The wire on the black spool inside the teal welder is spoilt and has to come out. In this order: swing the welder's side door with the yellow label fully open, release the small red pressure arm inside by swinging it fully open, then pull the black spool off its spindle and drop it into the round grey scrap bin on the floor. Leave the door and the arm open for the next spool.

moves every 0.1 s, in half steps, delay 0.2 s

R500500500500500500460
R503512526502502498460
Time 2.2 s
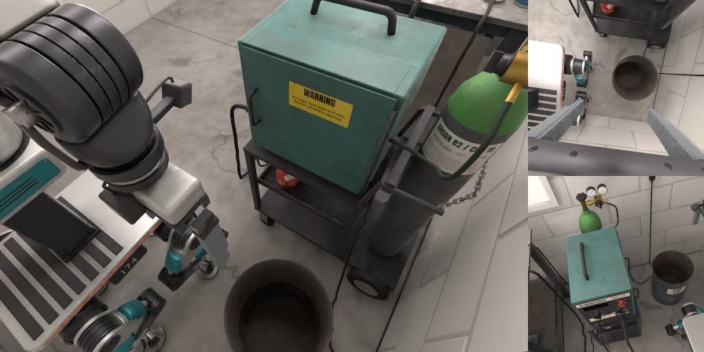C557 R468603289500600500583500445128e397489319

R505530566507504493460
R507546604511506491460
R509554622513506489464
R509556624513508489500
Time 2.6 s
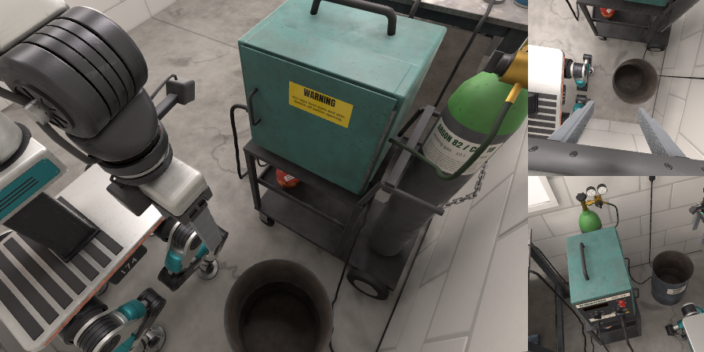C557 R468606295502600502583499444076e397489320

R509556626513508489500
R509554624515508488500
R509554624515508488500
R509554624515508488500
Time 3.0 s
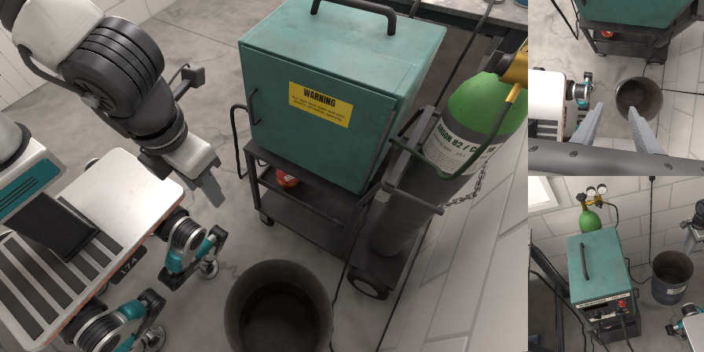C557 R470616316509599509580498440050e397489324

R509554624515506488500
R509556624515506488500
R511556624513506487500
R511554626513508487500
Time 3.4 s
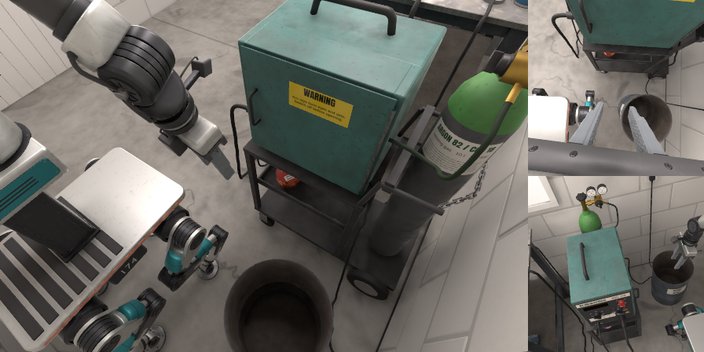C557 R471625337516597517577498437050e401490327

R509554626513508487500
R509554624515508488500
R509554622515508488500
R511552624515508488500
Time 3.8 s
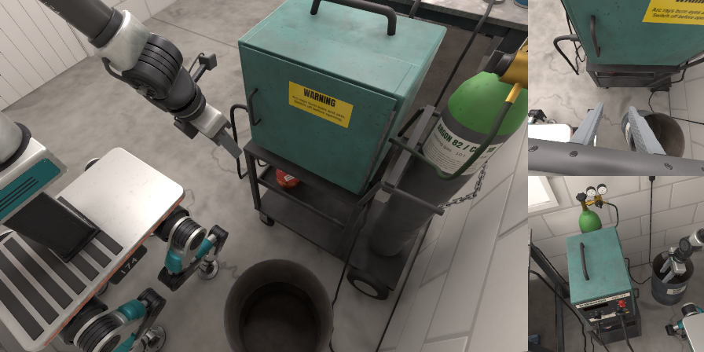C557 R473635359524594523574498433050e407494329

R515552623515508486500
R529554618518508484500
R550556607524512479500
R557546582522512482500
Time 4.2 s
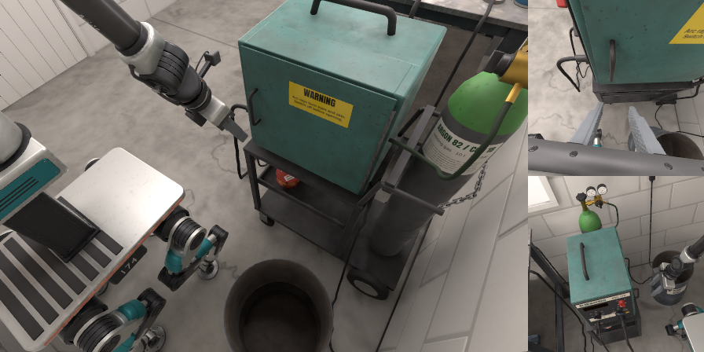C557 R475644380531590529571498429050e417502331

R548532557515508486500
R531516531
R517508512
R506504503
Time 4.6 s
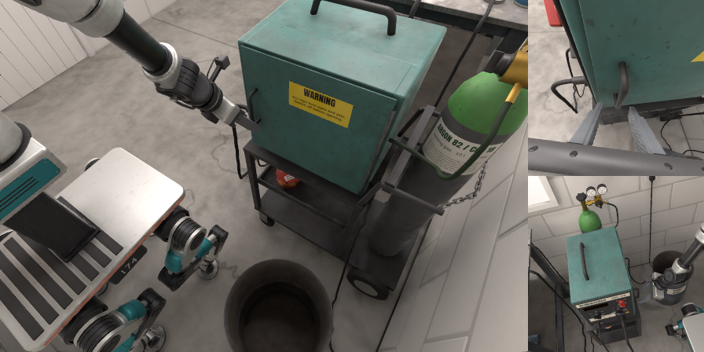C557 R482652393541584536567500425050e430517326

hold
hold
R502500500502500500484
R504500500
R508498501
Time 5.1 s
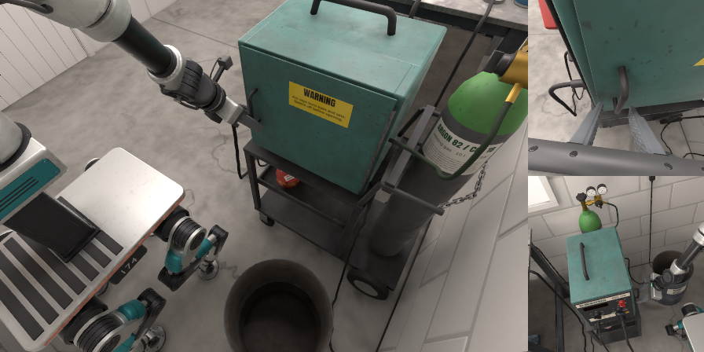C557 R484653394542583537566500425050e431519326

hold
hold
hold
R500500500500500500466
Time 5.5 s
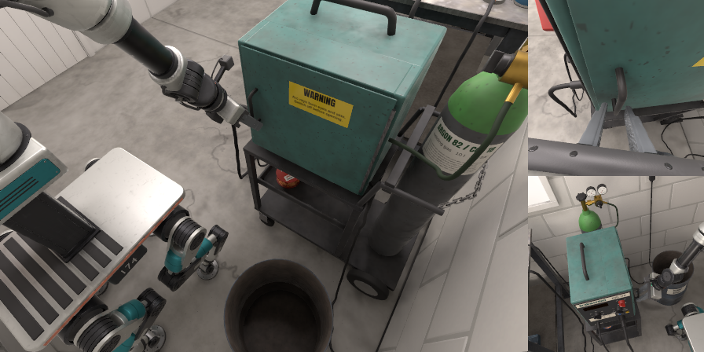C557 R485652395542583538566500425034e432520325

hold
hold
hold
R498500498
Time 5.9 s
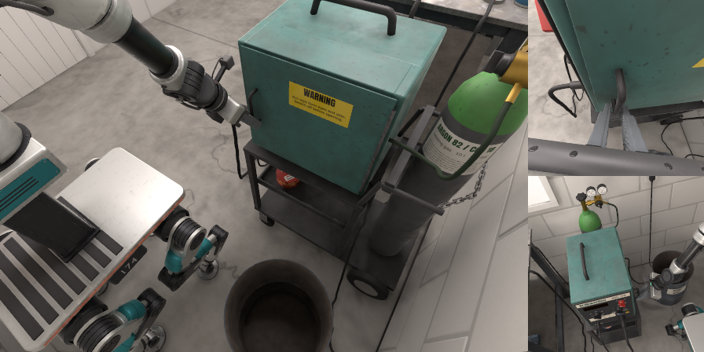C557 R485652395542583538566500425010e432520326

R493500487498496500500
R485500469498492500500
R472500445498488500500
R463500419498484500500
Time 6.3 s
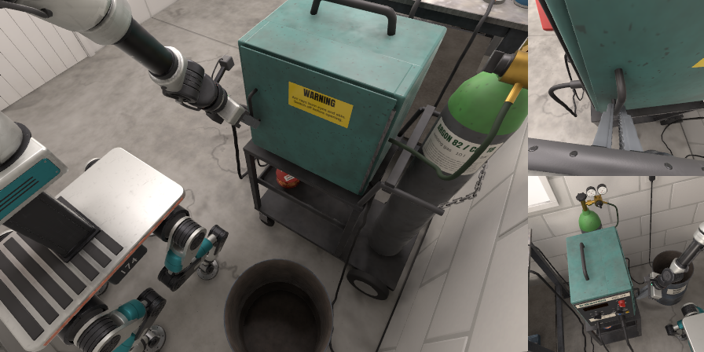C557 R484652394541583538568500426010e432520325

R461500396500480500500
R461500379500476500500
R468500369500474498500
R475500364498474498500
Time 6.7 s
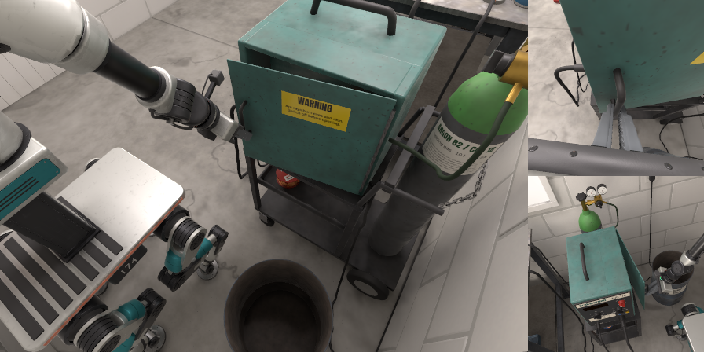C557 R479652380536583543576501435010e428520311

R485500363498474498500
R495500362498474498500
R505500361498474496500e438526412
R515500362500474496500e448530427
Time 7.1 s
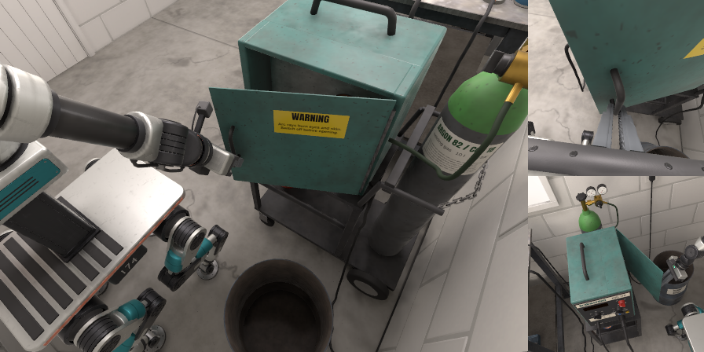C557 R474652357527583549586502449011e418522288

R526500364500474496500e459536440
R536500365500474496500
R545502371500476496500
R548502382500478496511
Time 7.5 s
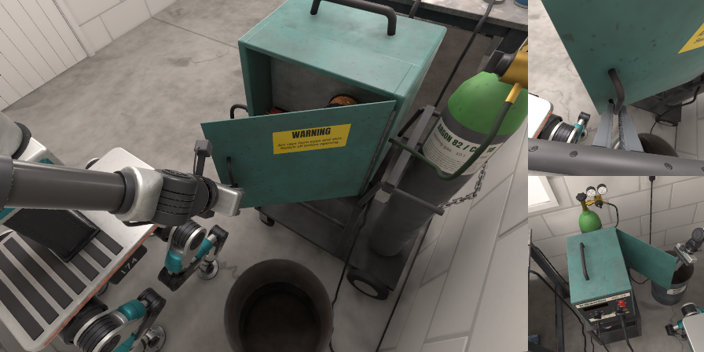C557 R476652334518583553594502465011e408528274

R538502420500486496500
R520502460
R507500487
R501500492
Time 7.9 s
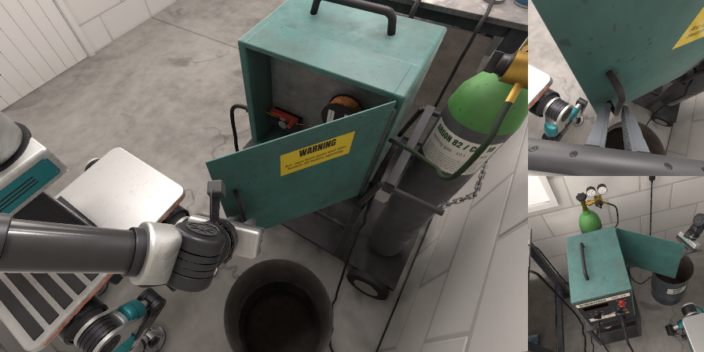C557 R483652316512583555597501477022e407537268

R494500466
R480500442
R445500458500504500500
R409500498500508500500
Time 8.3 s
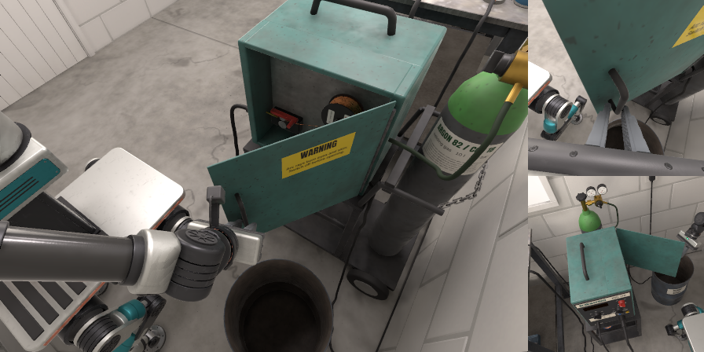C557 R483652312513583555597500477022e407538268

R392500540500514500500
R398502563498518500500
R445502588500522500500
R496502597500528502500
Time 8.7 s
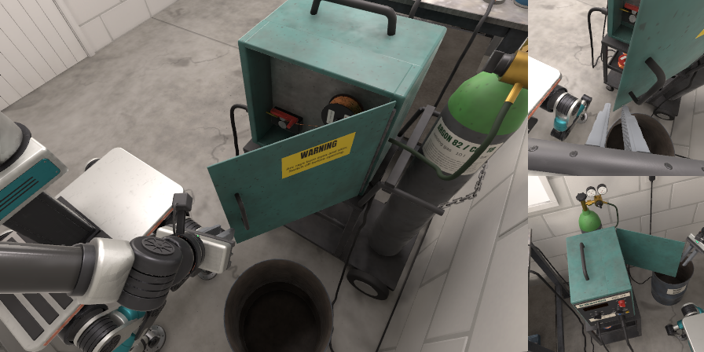C557 R469653312516583554596500472022e397533264

R540500556500528502500
R560498494500530502500
R567496434500532500500
R573494408502538498500
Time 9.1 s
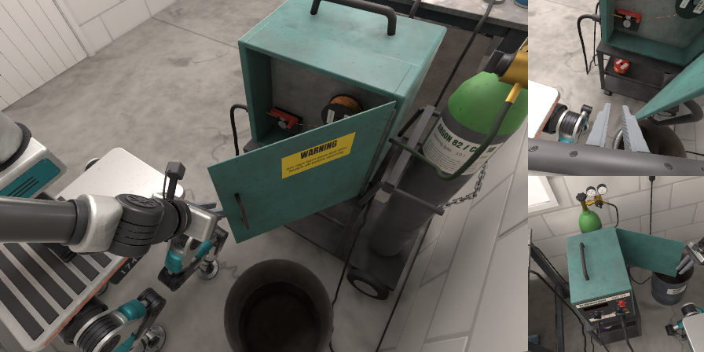C557 R468653325524583550590500457022e398526267

R577492395502540498500
R585492390506542495500
R597490391507540493500
R601490395509538489500
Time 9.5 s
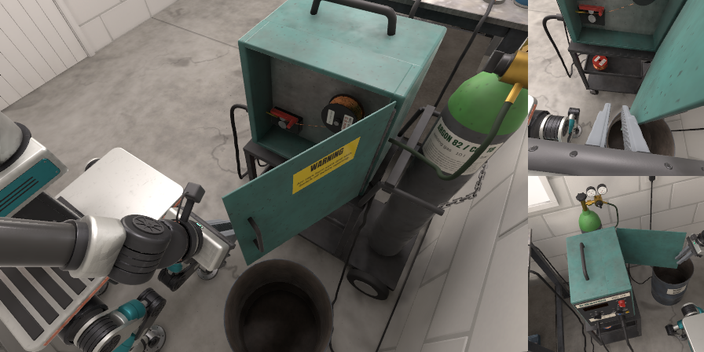C557 R480652310535582545579500439022e397528266

R604488404511534487500
R602488415512530485500
R599488427512522483500
R594488438512518481500
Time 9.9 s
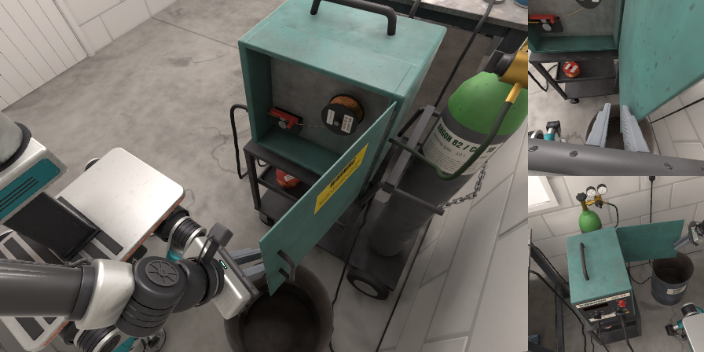C557 R498650292548578541564501423022e397535262

R587490450512512481500
R580490457510510481500
R571492466510506483500
R562492473508504483500
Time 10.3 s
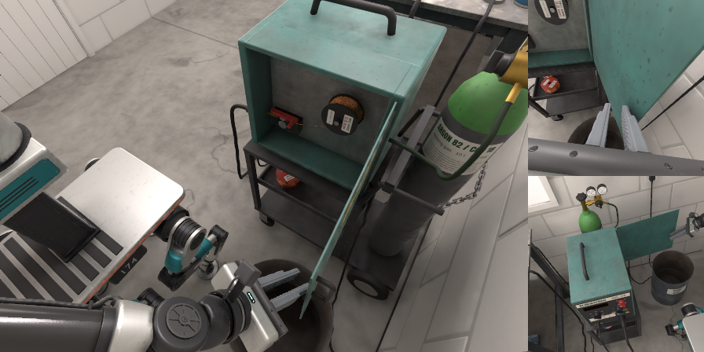C557 R514648282560569541556501417022e399547259

R548494481507502487500
R537494486505502489500
R523496493
hold
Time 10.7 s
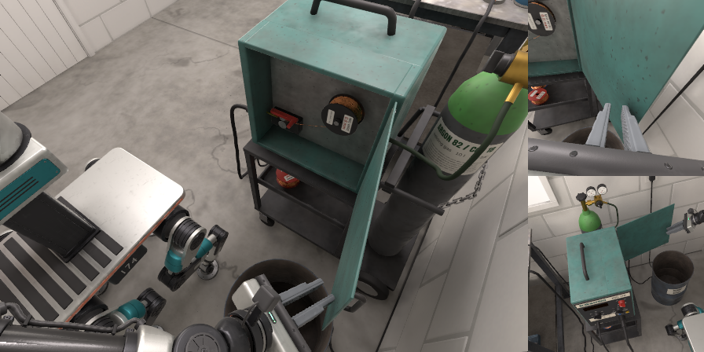C557 R524647278566562543554500416022e401558258

hold
hold
R489504547504496498514
R480506595506490495500
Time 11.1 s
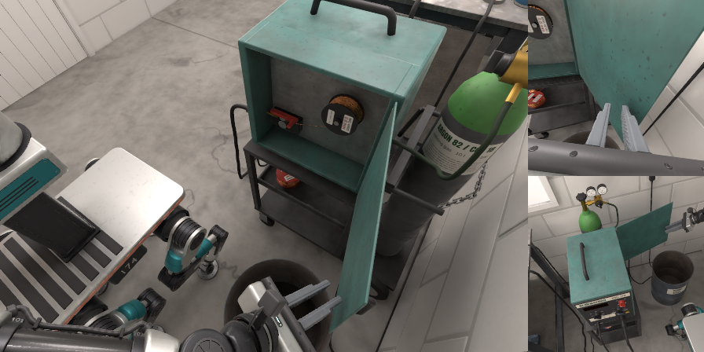C557 R526646277567560543554500416022e402561258

R472508634507486493500
R471508642507484491500
R471510642507484491500
R471508644507484491500
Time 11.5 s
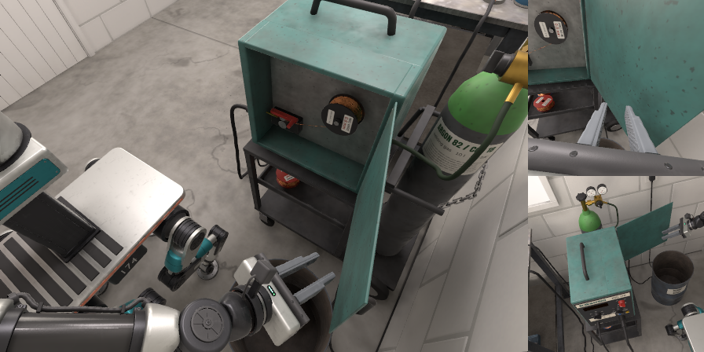C557 R523648292567557549558501419036e400561257

R471508646507484493500
R469508644507484493500
R469508644509482493500
R469508644509482493500
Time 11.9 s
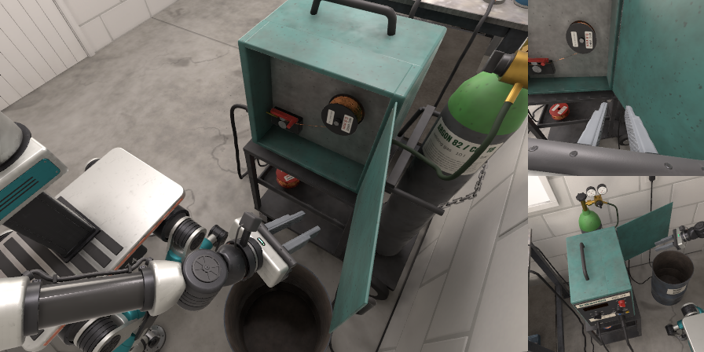C557 R517649317564552557566501425036e399566256

R469508644507484493500
R469508642507484493500
R469508642507484491500
R469510642507484491500
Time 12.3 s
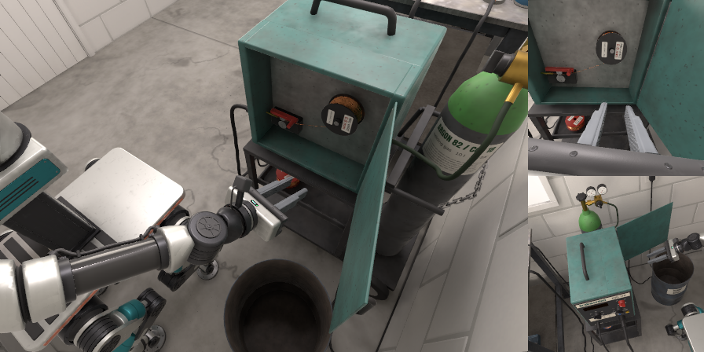C557 R512651341560546565573501431036e401573258

R469510644507484493500
R471508644507484493500
R479512643507486493500
R491518638507488493500
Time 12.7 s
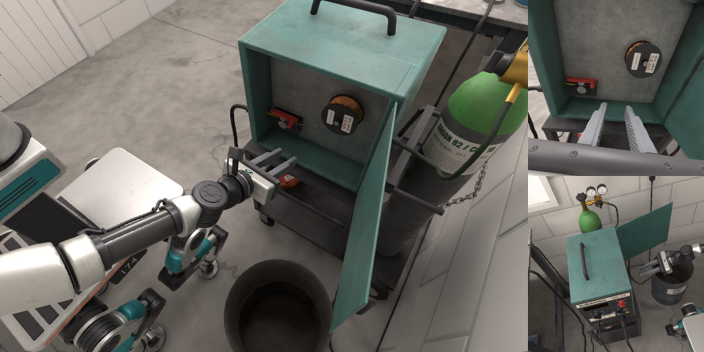C557 R507652366556541572579501439036e406583262

R516528627506492495500
R536534613
R541532584
R532524557
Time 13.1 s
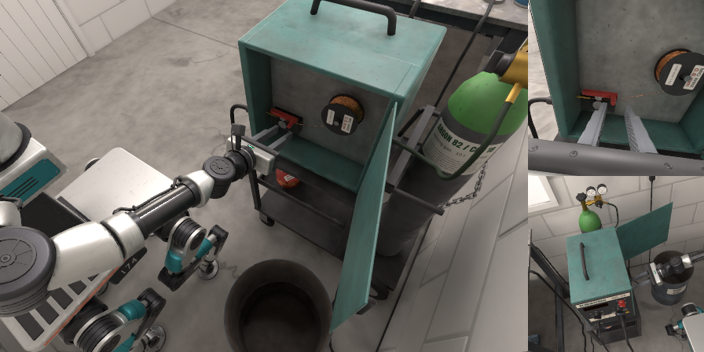C557 R506655389552536578583500444036e414594272

R519512526
R507506511
hold
hold
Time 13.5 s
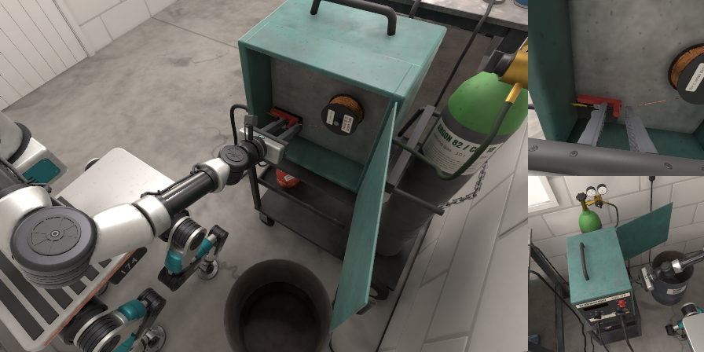C557 R511660399552536578583500445036e421599282

R500500500500500500464
hold
hold
hold
R500498500
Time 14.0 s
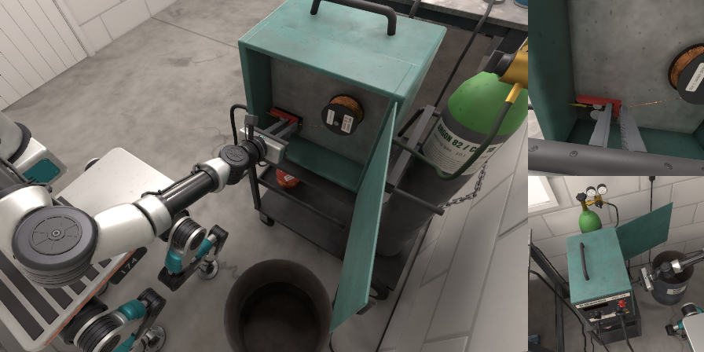C557 R511660399552536578583500444011e421600282

R498488500
R496474502
R490456505
R485442510
R476438517
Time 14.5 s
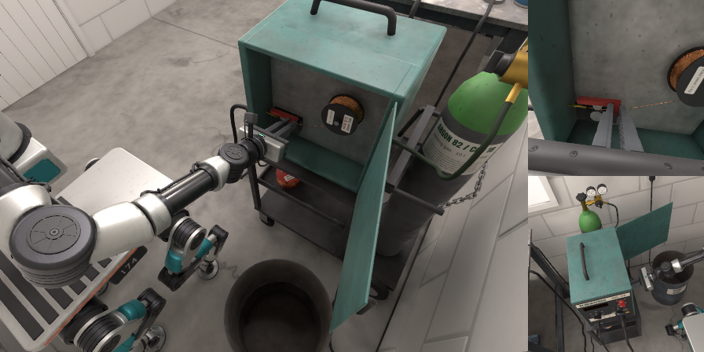C557 R511657399552536577583499444011e422598282

R468442522
R463452526
R461462526
R464474524e497492494
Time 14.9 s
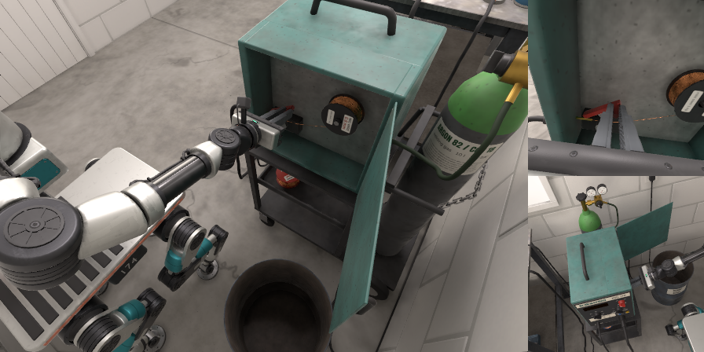C557 R508647401552536577583499444011e423589280

R472486519e496504496
R483494512e496506496
R491500507
hold
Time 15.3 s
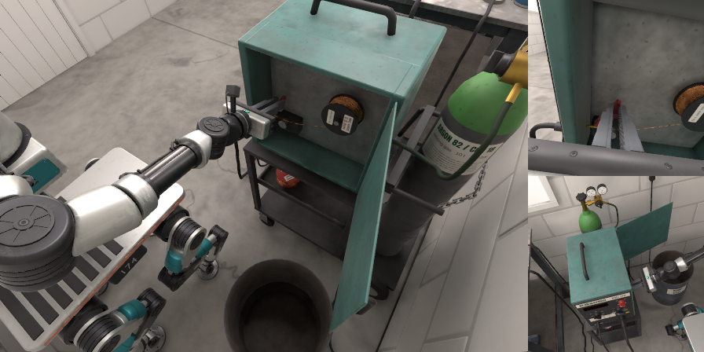C557 R503643404552536577583499444011e423586279

hold
hold
R500500500500500500500
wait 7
R500500500500500500517
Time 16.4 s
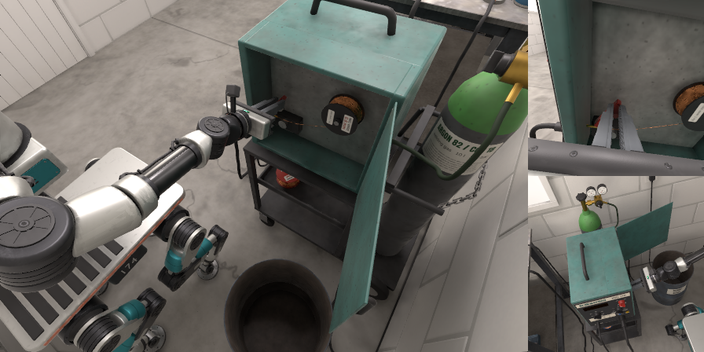C557 R503643404552536577583499444011e423586279

hold
hold
hold
R495500492500500500532
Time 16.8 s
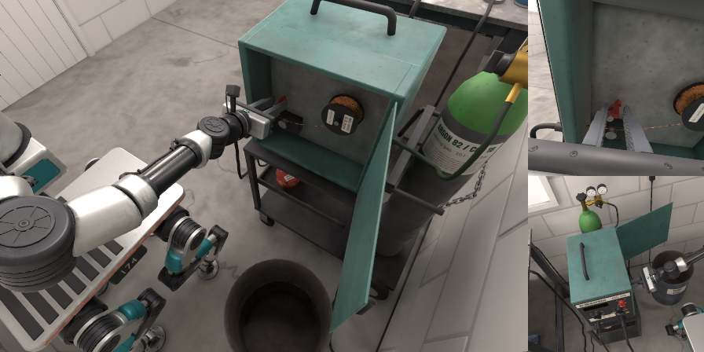C557 R503643405552536577583499444028e423586279

R473496469
R462492446502498500540
R495486434506498499540
R545484435508500497540
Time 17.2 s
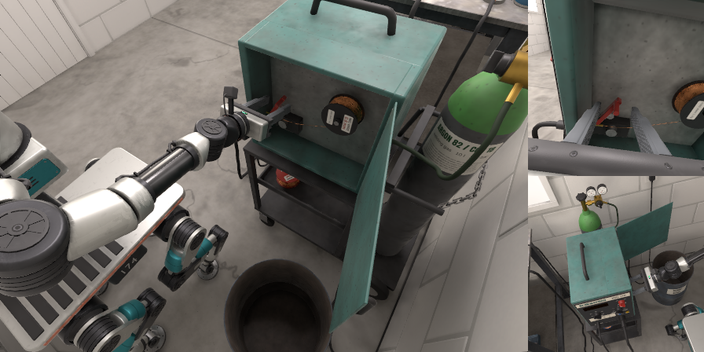C557 R501642402552536577583499444070e422586277

R586484439510500495527
R598482439509500493500
R602482439509500493500
R600482439509500493500
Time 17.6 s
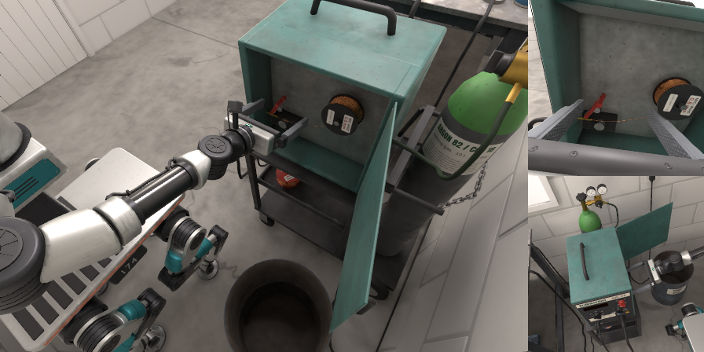C557 R508640391552532579583500445127e417587272

R602482439509500493500
R601484445509502493500e530514535
R601490467508502495500e542518552
R596498498506502495500e549520567
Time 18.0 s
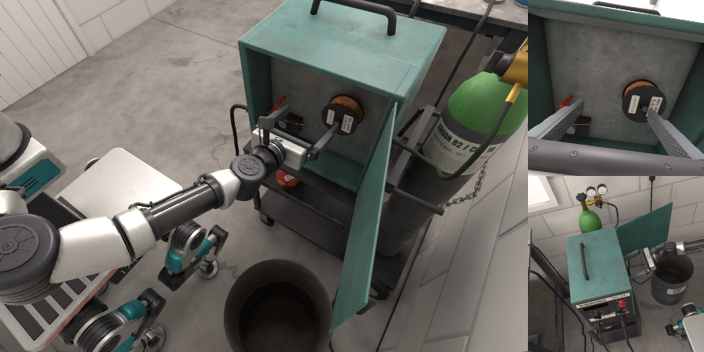C557 R525637380553525581584500445127e418590275

R582508535e555524581
R567516559e553520585
R549514561
R533514549
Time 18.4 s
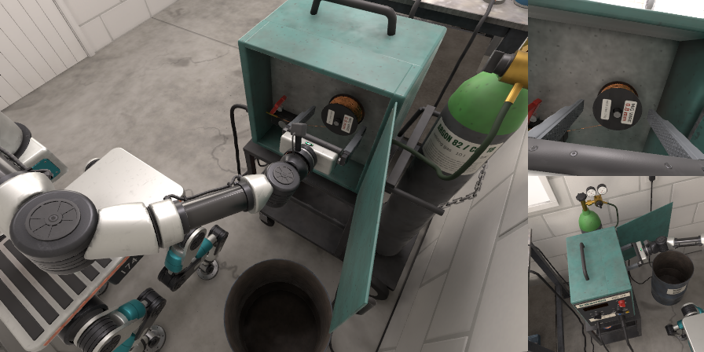C557 R541637381553521582584500445127e426593285

R519508528
hold
hold
hold
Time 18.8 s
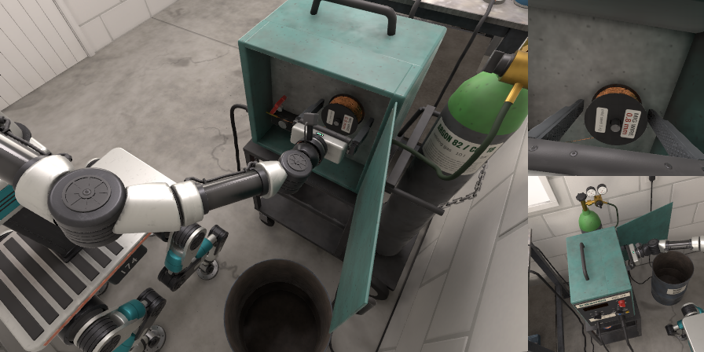C557 R547639389554521582583500445127e432595296

R500500500502500500460
R500500500502500500460
R500500500500500500460
R500500500500500500460
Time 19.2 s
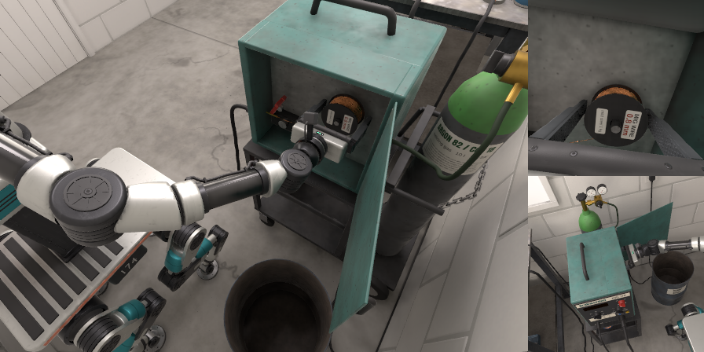C557 R547639389554521582583500445104e432595296

R500500500500500500490
R495498492500500500490
R488496481500500500490
R474494463
R462494444
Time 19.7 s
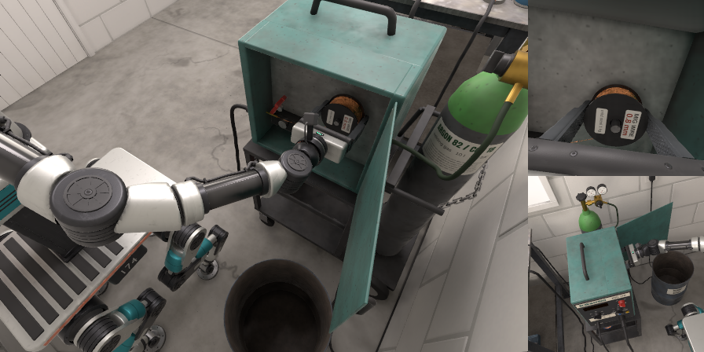C557 R547639389554521581583500445100e432596296

R448494423
R435494404
R428498393500500500500
R428504387498502502500
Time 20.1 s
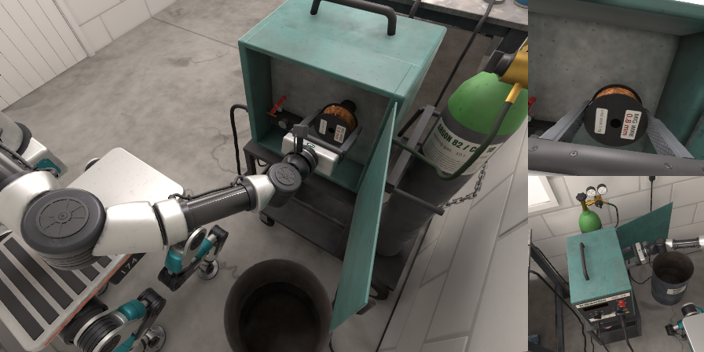C557 R540639379555521581583500444100e427595287

R432516389495504507500
R440534388491508513500
R446554389488512517500
R454568390484518522500
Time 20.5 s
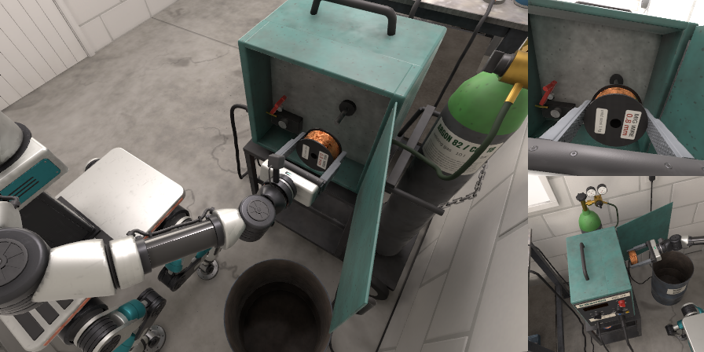C557 R528641359556524579582501442100e414593271

R458578392480520524500
R462582391479522526500
R462584391479522526500
R462584389479522526500
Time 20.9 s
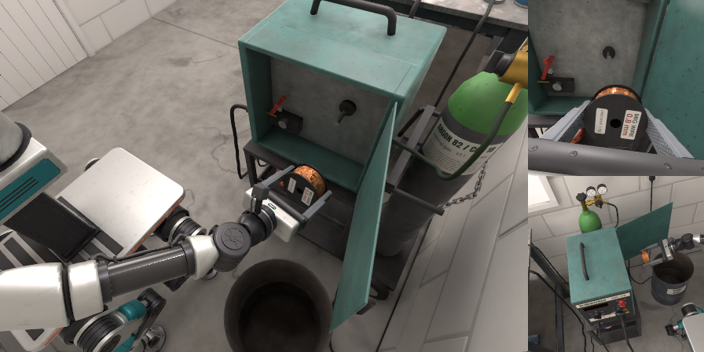C557 R520654341559539570575505434100e405587263

R460584392479522526500
R460584390479522526500
R460584390477522529500
R458584390477522529500
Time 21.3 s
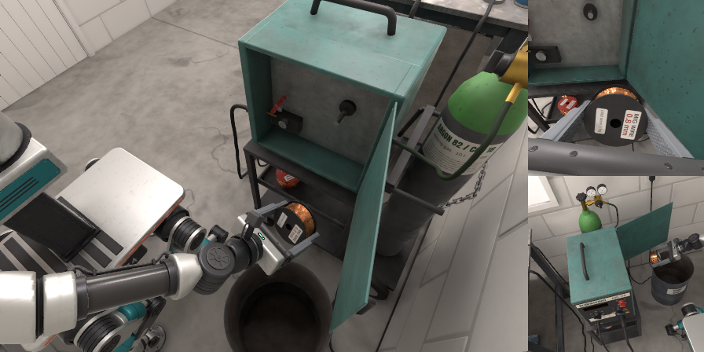C557 R514669322560557556564507424100e403578259

R458584392477522527500
R458588394479522526500
R461592400480520524500
R464600405480520524500
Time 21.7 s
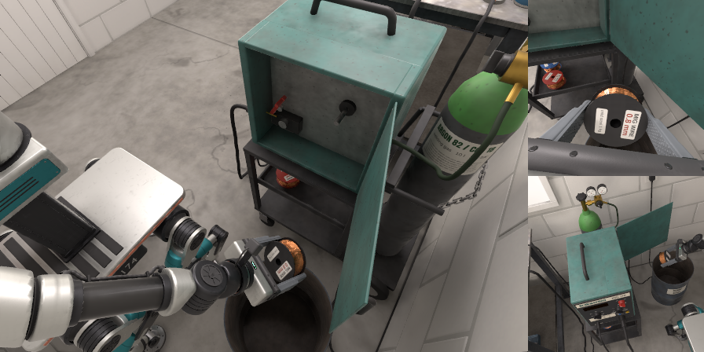C557 R507685303556573540553506415100e406571261

R467608421482518520500
R473616438486516518500
R479622454487512513500
R484626465489510511500
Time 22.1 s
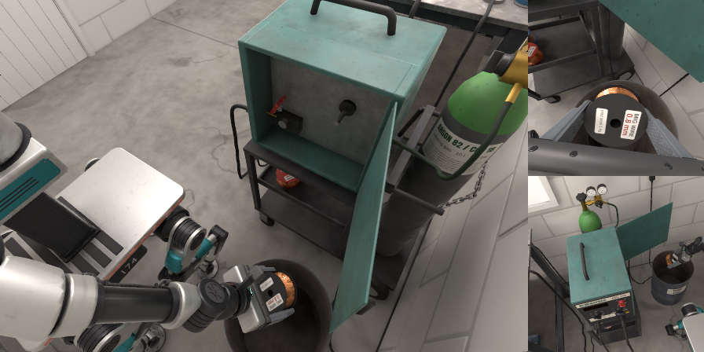C557 R501703288548584525542503409100e413572266

R488612477491506509500
R491590489494504505500
R496556496
R498526498
